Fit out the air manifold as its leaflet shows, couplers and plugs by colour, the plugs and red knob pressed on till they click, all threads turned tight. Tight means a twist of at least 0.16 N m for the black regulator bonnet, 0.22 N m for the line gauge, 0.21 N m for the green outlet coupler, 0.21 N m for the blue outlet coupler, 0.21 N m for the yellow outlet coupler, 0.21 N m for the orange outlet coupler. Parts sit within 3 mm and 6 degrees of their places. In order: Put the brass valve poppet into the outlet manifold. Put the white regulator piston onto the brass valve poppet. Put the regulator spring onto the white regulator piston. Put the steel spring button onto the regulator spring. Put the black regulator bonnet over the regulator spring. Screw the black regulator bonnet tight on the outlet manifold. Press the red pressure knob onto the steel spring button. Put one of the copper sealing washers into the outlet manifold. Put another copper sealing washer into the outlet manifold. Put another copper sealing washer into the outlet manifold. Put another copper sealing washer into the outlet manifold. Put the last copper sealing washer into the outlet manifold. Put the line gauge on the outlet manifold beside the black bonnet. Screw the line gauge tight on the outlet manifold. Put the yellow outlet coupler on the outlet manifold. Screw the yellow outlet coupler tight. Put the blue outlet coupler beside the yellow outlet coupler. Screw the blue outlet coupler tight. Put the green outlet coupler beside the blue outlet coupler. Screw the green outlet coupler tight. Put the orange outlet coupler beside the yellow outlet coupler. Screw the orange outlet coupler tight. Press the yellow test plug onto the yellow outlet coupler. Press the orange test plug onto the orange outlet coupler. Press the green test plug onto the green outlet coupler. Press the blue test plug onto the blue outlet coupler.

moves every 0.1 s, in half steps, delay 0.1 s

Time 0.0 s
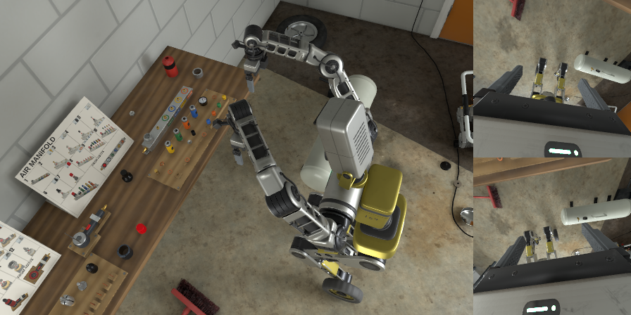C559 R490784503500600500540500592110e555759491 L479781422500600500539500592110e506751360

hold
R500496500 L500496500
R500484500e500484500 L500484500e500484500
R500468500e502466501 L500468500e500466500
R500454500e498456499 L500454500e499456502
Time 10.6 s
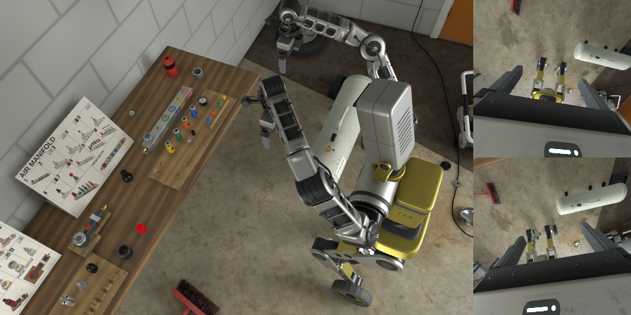C559 R512760504500600500545500589110e576735488 L496757424500600500545500589110e520727361

B573501520
B571501519
B570501519
R502500501 B569502519
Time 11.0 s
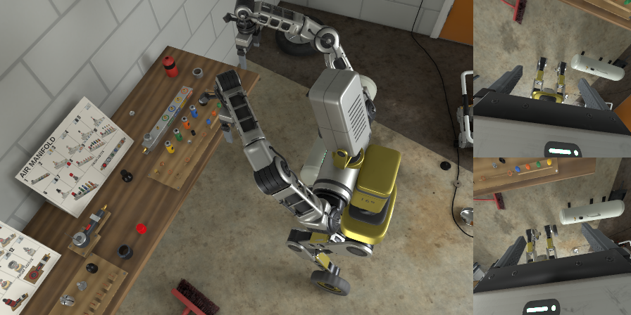C559 R477760512500600500539500592110e542735500 L466757432500600500539500592110e493727370

B567501518
B565501517
B563501517
B562501517
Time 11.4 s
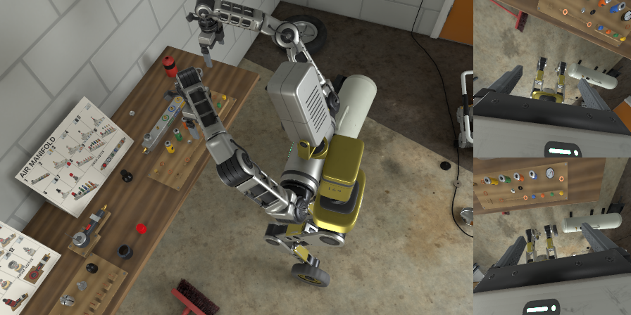C559 R445760518500600500534500594110e510735510 L438757437500600500534500594110e469727376

B560501516
B557501516
B554501515
B552500514
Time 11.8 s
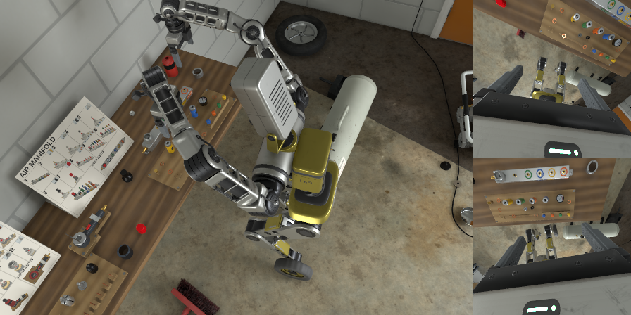C559 R416760522500600500530500595110e482735516 L413757440500600500530500595110e447727381

B550500513
B547501513
B544501512
B541500511
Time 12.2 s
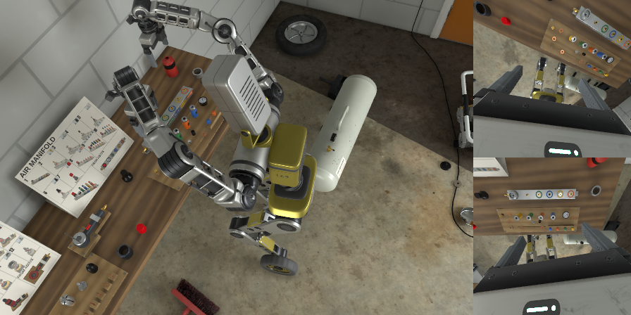C559 R392760523500600500526500597110e458735521 L393757442500600500526500597110e429727385

B538500510
B536500510
B533501509
B529501508
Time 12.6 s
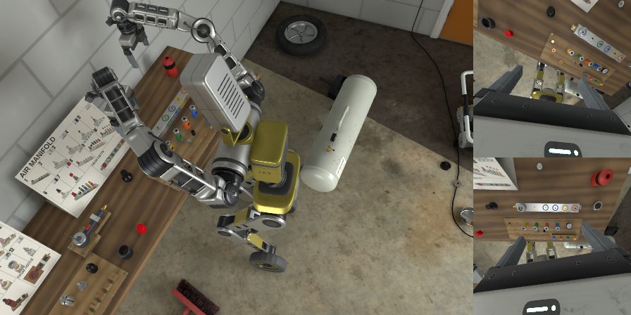C559 R374760524500600500523500597110e440735524 L377757443500600500523500597110e415727387

B525500507
B522500506
B519500505
B516500504
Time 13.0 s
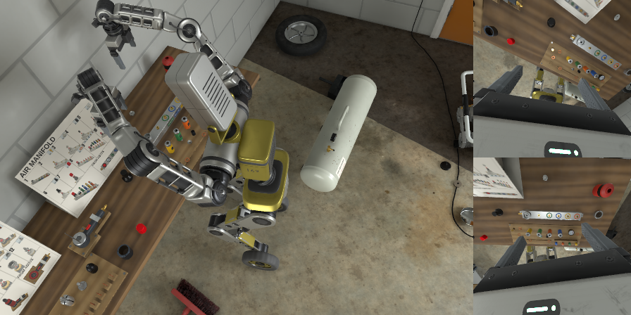C559 R363760525500600500521500598110e429735525 L367757443500600500521500598110e406727388

B512500503
B509500502
B505500502
hold
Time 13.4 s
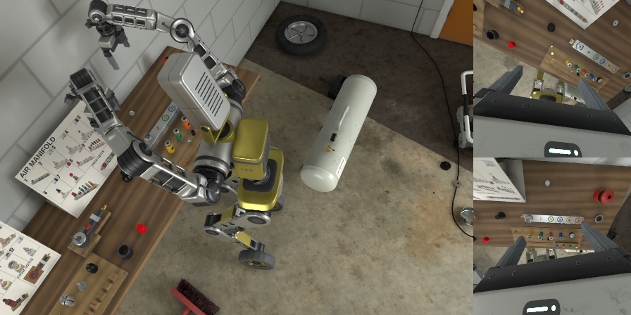C559 R358760525500600500521500598110e424735526 L363757443500600500520500598110e402727388

hold
hold
R500500500
hold
hold
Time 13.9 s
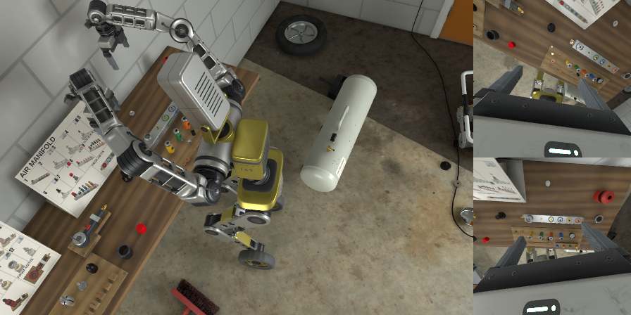C559 R358760525500600500521500598110e424735526 L363757443500600500520500598110e402727388

R505518482500500500460e508502515 L506516485500500500460e495504472
R507538463500500500460e512508532 L512536465500500500460e489510440
R511556442500500500460e515510535 L518554446500500500460e483520414
R513570430500500500460e514506524 L522566434500500500461
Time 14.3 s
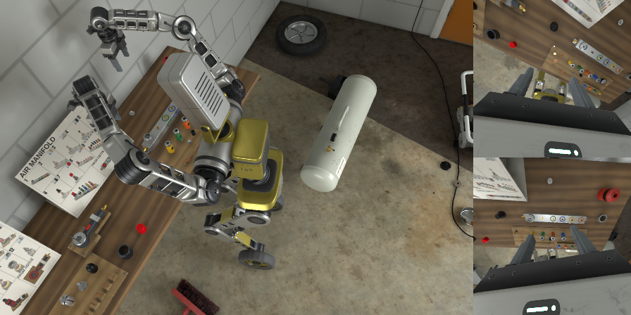C559 R360767517500600500521500598049e426736531 L365764437500600500520500598061e400729377

R514576423500500500479e506508519 L524572431
R517576423e496514516 L526572430e494540406
R516576424 L526574430
R514576423 L524576431
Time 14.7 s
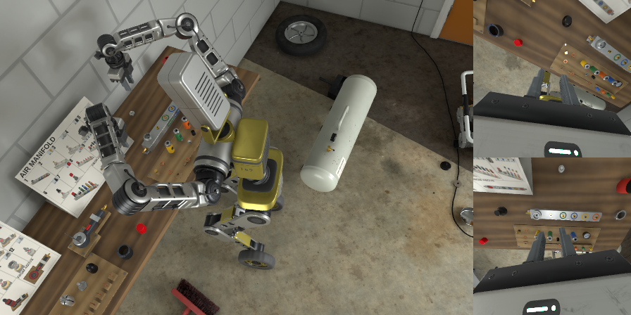C559 R363784501500600501521499598028e426738534 L371780421500600500520500598032e400737356

R515576422 L525572432
R516578424e479502480 L526572430
R515578426e476502473 L525574429e510568423
R515576426e471504469 L524576431
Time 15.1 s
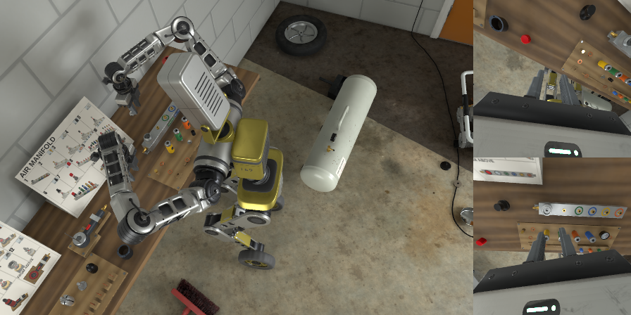C559 R366801484500600501521499598028e421739529 L376796406500600500520500598032e402749339

R514576423e465506463 L523576433
R516578424e462510457 L524574434
R515578426e463512450 L524574435
R513578425e461516445 L520570442
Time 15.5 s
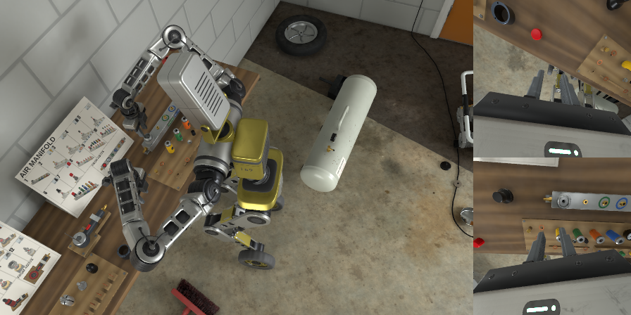C559 R369818467500600501521499598028e413741519 L381813391500600500520500598032e409766325

R515578426e460518440 L514554457e523574465
R515578426e462522436 L509536475
R513578430e464528435 L504518488
R512572436e468530437
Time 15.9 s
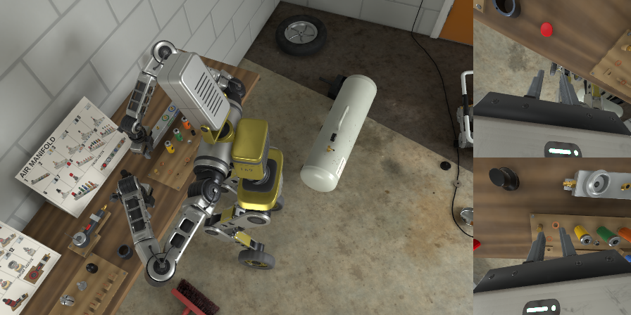C559 R372836451500600501521499598028e405746505 L383822385500600500520500598032e412778320

R510556453 L500500500
R506540472
R502520488
hold
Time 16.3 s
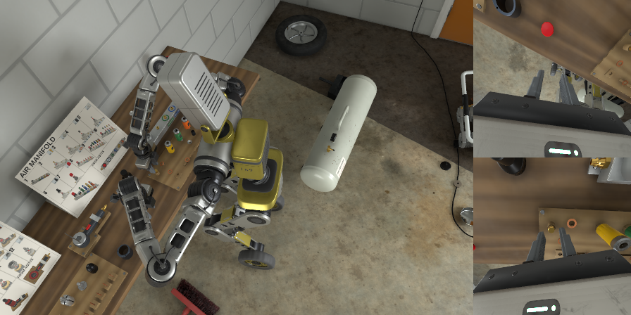C559 R374845444500600500521499598028e401750498 L383822385500600500520500598032e412777320

hold
hold
hold
R500500500
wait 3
R500510500
R500520500
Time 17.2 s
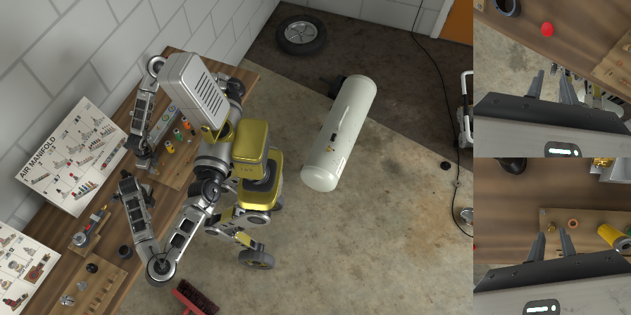C559 R374846444500600500521500598028e401750498 L383822385500600500520500598032e412777320

R500522500
R500518500
hold
R500504500
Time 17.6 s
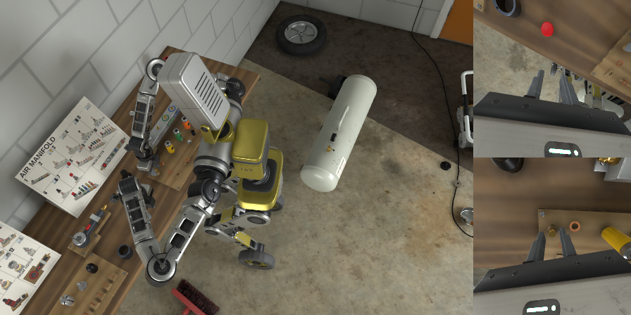C559 R374849444500600500521500598028e399752497 L383822385500600500520500598032e412777320

hold
R500500500500500500472
hold
hold
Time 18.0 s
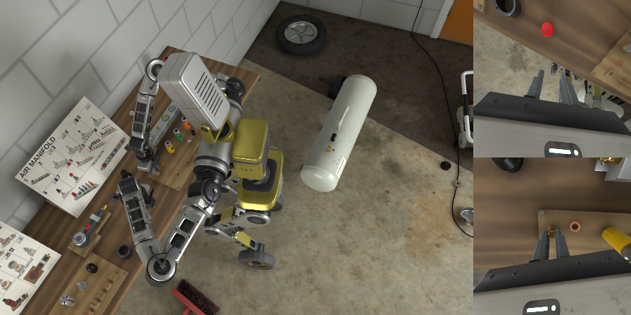C559 R374850444500600500521500598012e399752497 L383822385500600500520500598032e412777320

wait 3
R500478500
R500456504
R494444524
R486442547e524472547
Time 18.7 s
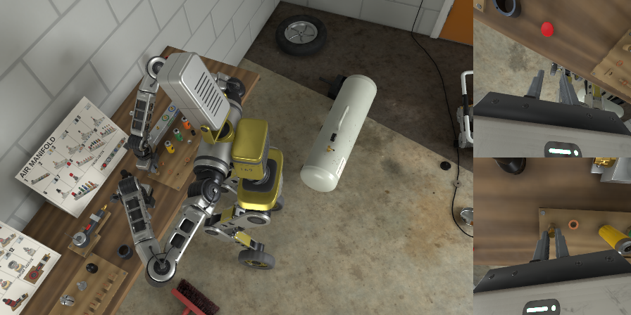C559 R374843445500600500521500598012e402749501 L383822385500600500520500598032e412777320

R478450570e526476562
R477460585e524486570
R474472595e522494573
R471478596e524500570
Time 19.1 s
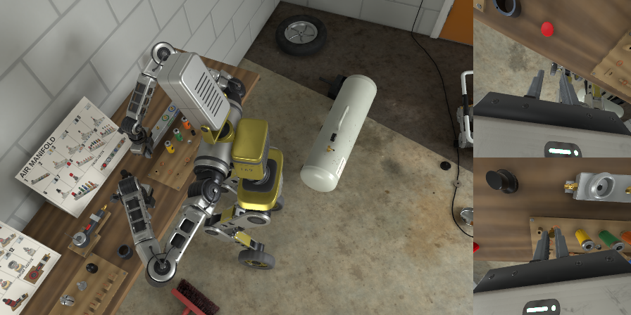C559 R369833461500600500521500598012e407745515 L383822385500600500520500598032e412777320

R472486594e521506562
R474492586e517518561
R481502565e507526554
R488510539e503522533
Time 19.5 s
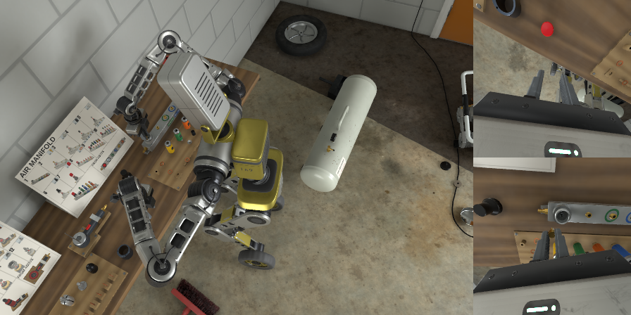C559 R363830480500600500521500598012e411749529 L383822385500600500520500598032e412777320

R495508518
hold
hold
hold
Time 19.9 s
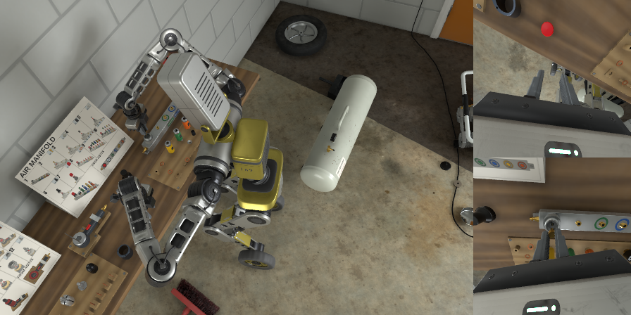C559 R363832484500600500521500598012e411750530 L383822385500600500520500598032e412777320

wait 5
R500504500
R500510500
R500514500
R500518500e492516507
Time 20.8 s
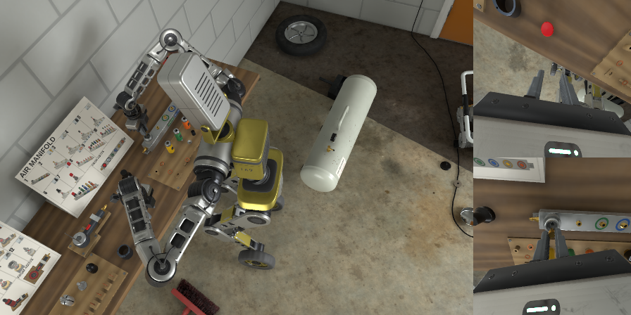C559 R363833484500600500521500598012e410751530 L383822385500600500520500598032e412777320

R500522500e489526512
R500526500
R500526500
R500520500
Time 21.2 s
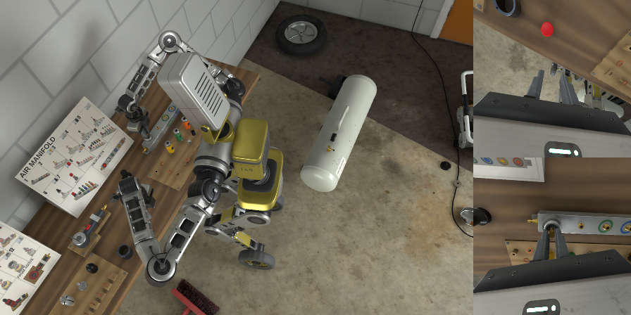C559 R363838484500600500521500598012e408755532 L383822385500600500520500598032e412777320

R500512500
hold
hold
hold
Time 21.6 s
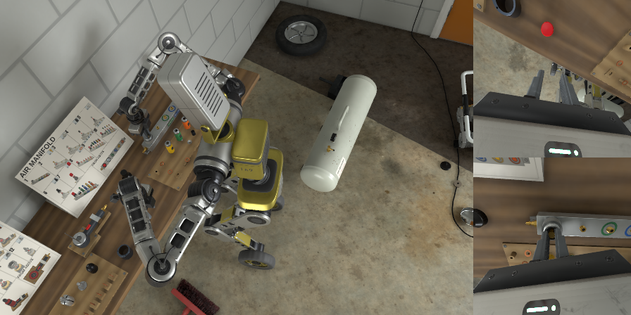C559 R363840484500600500521500598012e408756532 L383822385500600500520500598032e412777320

R500498500500500500510
R500498500500500500508
hold
hold
hold
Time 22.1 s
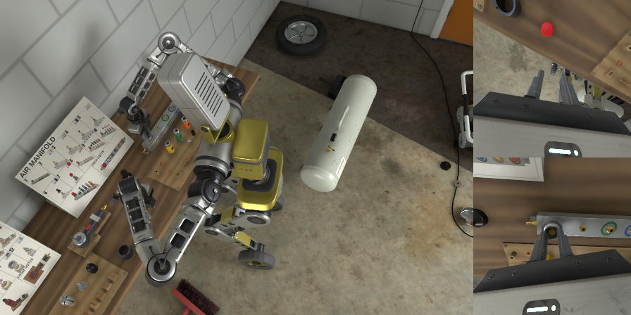C559 R363840484500600500521500598020e408756532 L383822385500600500520500598032e412777320

hold
R491486513500504500500
R479474530500510500505
R462482557500514500500
R447500581500516500500e503536536
R441514593500518500500
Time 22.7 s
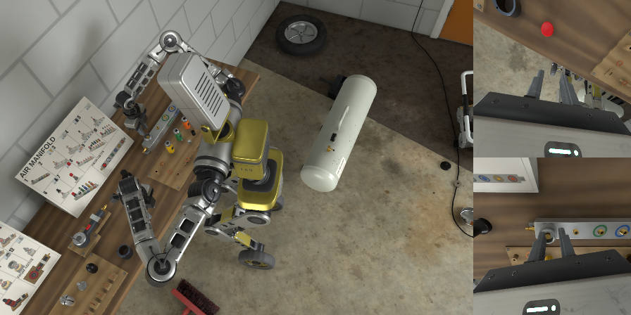C559 R356837493500600500528500596025e409759537 L384822385500600500520500598032e412777320

R440522595500518500500
R439526592500518500500
R439530592502518501500e485550508
R443534589502516501500e480556503
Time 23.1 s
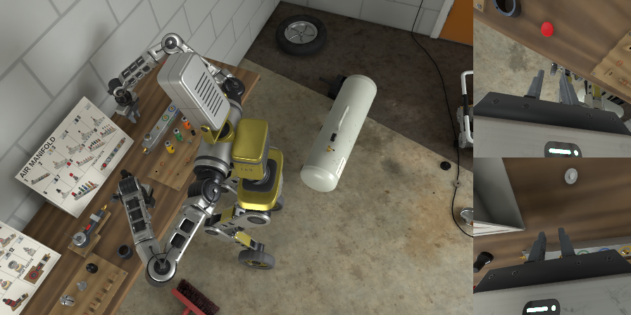C559 R343841514501600500541500591025e407769540 L383822385500600500520500598032e412777320

R447536581500516500500
R460534558501514503500
R474528536501510503500
R489514517
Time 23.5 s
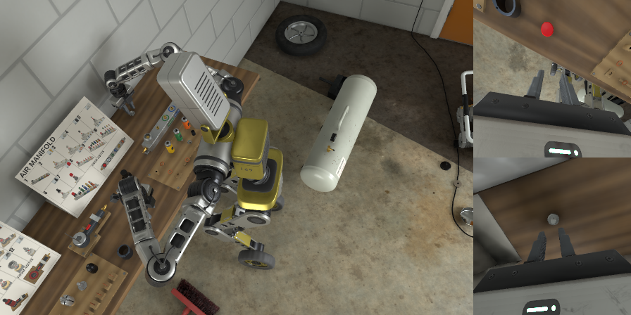C559 R334849529500600500551500586025e403778538 L383822385500600500520500598032e412777320

R495504504
hold
hold
hold
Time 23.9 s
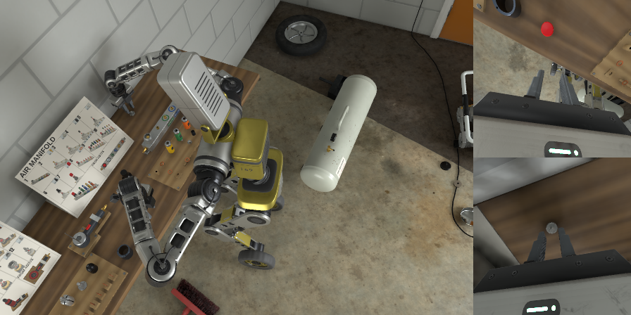C559 R332850530500600500552500585025e403779538 L383822385500600500520500598032e412777320

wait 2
R500512500
R500524500
R500528500
R500524500
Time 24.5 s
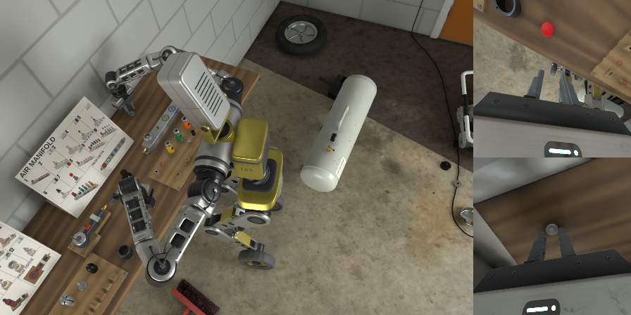C559 R332853530500600500552500585025e402781538 L383822385500600500520500598032e412777320

R500514500
hold
hold
R501500498500500500475
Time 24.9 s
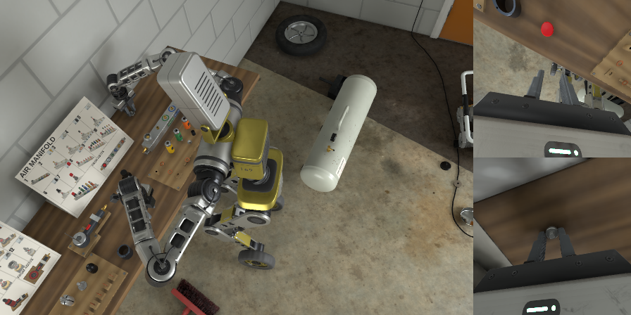C559 R332856530500600500552500585025e402782538 L383822385500600500520500598032e412777320

hold
hold
hold
hold
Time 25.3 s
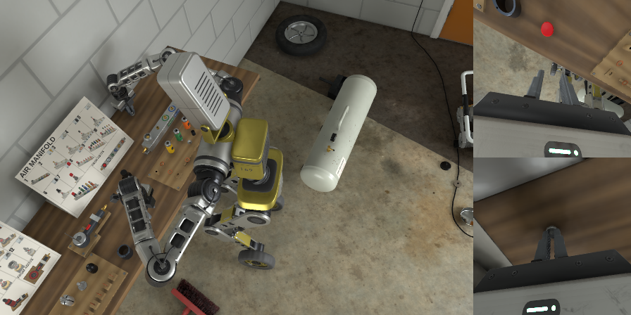C559 R333856530500600500552500585009e402782538 L383822385500600500520500598032e412777320

hold
R500480500
R504460493
R519448469
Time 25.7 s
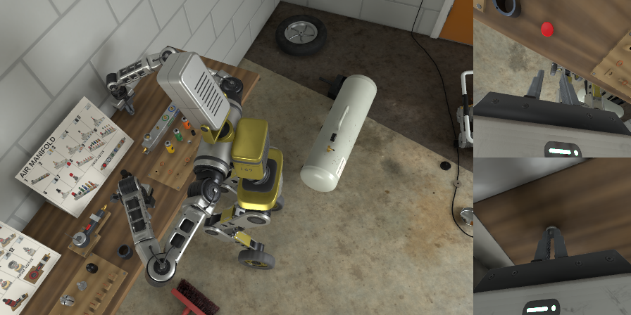C559 R333851530500600500552500585009e403779538 L383822385500600500520500598032e412777320

R536448447
R546452432
R551460423e520452504
R554466418e515454497
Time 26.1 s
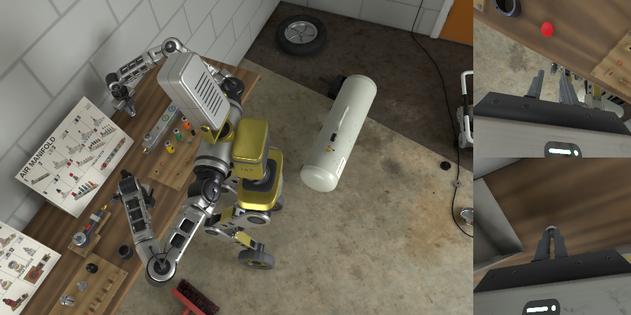C559 R342841516499600500552500585009e408769541 L383822385500600500520500598032e412777320

R555472416e511460492
R556476417
R556478417
R554482418
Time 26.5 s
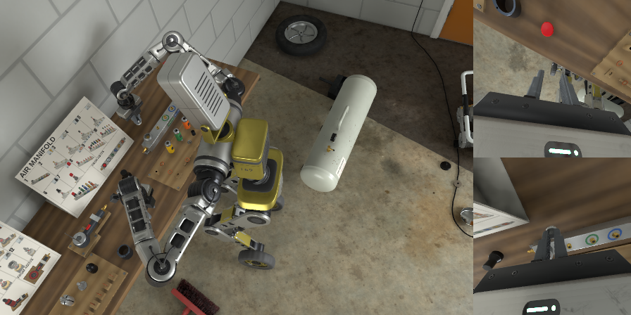C559 R354836497499600500552500585009e410761539 L383822385500600500520500598032e412777320

R548490424
R538498443
R523504465
R511506483
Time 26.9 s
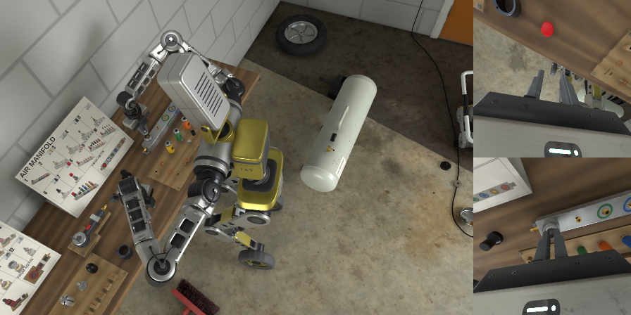C559 R362835485500600500552500585009e409758535 L383822385500600500520500598032e412777320

hold
hold
hold
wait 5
R498504499
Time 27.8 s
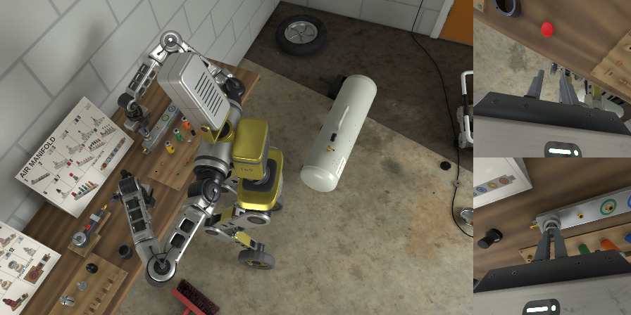C559 R363835484500600500552500585009e409758535 L383822385500600500520500598032e412777320

R498510499
R501514498
R503516499
R500516500
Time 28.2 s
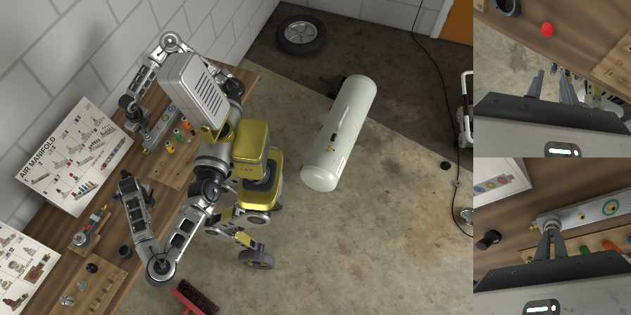C559 R363838484500600500552500585009e408759535 L383822385500600500520500598032e412777320

R499514502
R500508500e498498495
hold
hold
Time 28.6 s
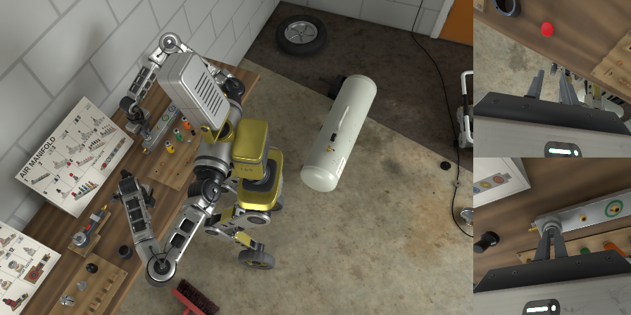C559 R363840484500600500552500585009e407759535 L383822385500600500520500598032e412777320

hold
R500500500500500500510
hold
hold
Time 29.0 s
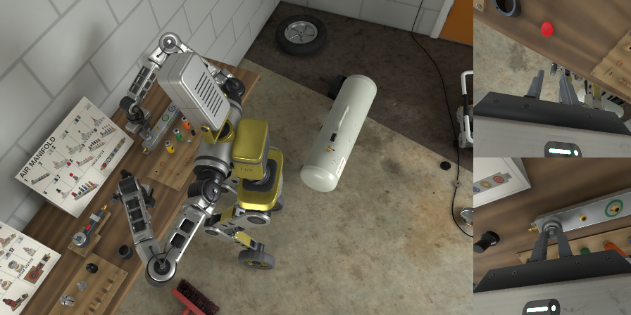C559 R363840484500600500552500585019e407759535 L383822385500600500520500598032e412777320

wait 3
R500476500
R500452500
R500446500
R499458502
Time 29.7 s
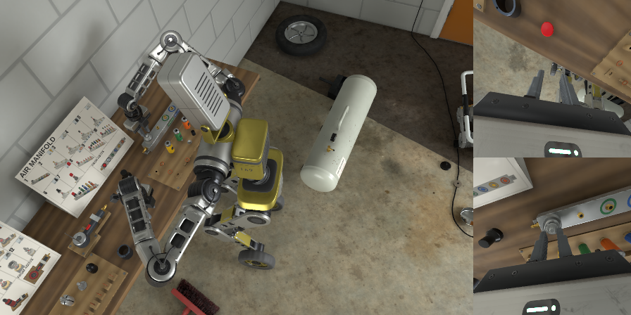C559 R363832484500600500552500585019e409757535 L383822385500600500520500598032e412777320

R500476500
hold
hold
hold
B500500496
